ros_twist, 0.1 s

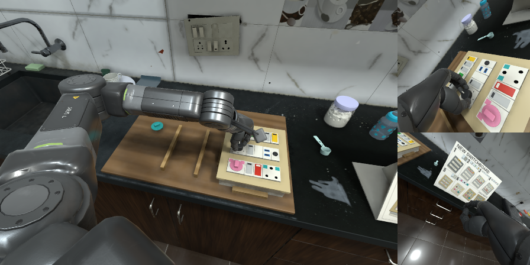R 319 -459 221, 0 0 -100, 96 27 1, 0, tips 33 78 95, 28 110 121, 5 40 64, -10 38 59, -22 38 55. L 452 199 82, 1 -1 -100, -100 8 -1, 19, tips 15 -30 124, 24 -64 125, 5 -64 125, -10 -43 56, -22 -42 51. Base. Head 38 44. Camera 67 49 542, 54 44 -71, 61 -79 -2

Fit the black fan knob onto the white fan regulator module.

right_twist: {linear: {x: 0.000, y: 0.000, z: 0.000}, angular: {x: 0.00, y: 0.00, z: 0.00}}
right_gripper: {position: 0.000}
right_thumb: {thumb_x: 0.000, thumb_y: 0.000, thumb_z: 0.000}
right_index: {index_x: 0.000, index_y: 0.000, index_z: 0.000}
right_middle: {middle_x: 0.000, middle_y: 0.000, middle_z: 0.000}
right_ring: {ring_x: 0.000, ring_y: 0.000, ring_z: 0.000}
right_little: {little_x: 0.000, little_y: 0.000, little_z: 0.000}
left_twist: {linear: {x: 0.001, y: 0.000, z: -0.020}, angular: {x: 0.00, y: 0.00, z: 0.00}}
left_gripper: {position: 0.005}
left_thumb: {thumb_x: 0.000, thumb_y: 0.000, thumb_z: 0.000}
left_index: {index_x: 0.000, index_y: 0.000, index_z: 0.000}
left_middle: {middle_x: 0.000, middle_y: 0.000, middle_z: 0.000}
left_ring: {ring_x: 0.000, ring_y: 0.000, ring_z: 0.000}
left_little: {little_x: 0.000, little_y: 0.000, little_z: 0.000}
cmd_vel: {linear: {x: 0.000, y: 0.000}, angular: {z: 0.00}}
head: {pan: 0.00, tilt: 0.00}
